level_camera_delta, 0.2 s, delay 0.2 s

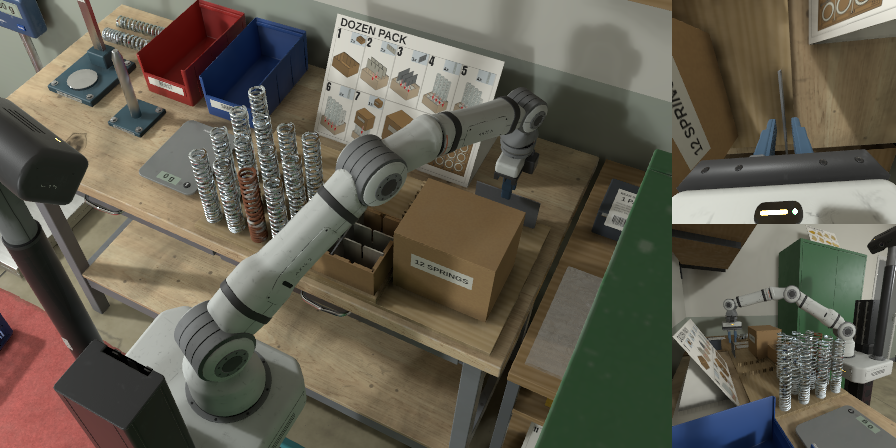R 318 1192 1077, 1 100 0, 48 0 87, 21. Base. Camera 1300, -4 77 64, 100 5 0

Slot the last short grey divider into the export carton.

R500521500500500500479
